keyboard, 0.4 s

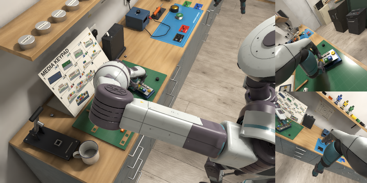R 486 692 1161, 0 100 0, -86 0 51, 119, tips 21 -14 152, 30 130 154, 6 130 155. L 14 1036 915, 6 100 7, -64 9 -77, 3, tips 24 -40 133, 27 -72 136, 9 -55 82. Camera 1097, 1 77 64, 100 -1 0

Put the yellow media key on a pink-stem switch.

L> d2 f4 s1 q2 x3
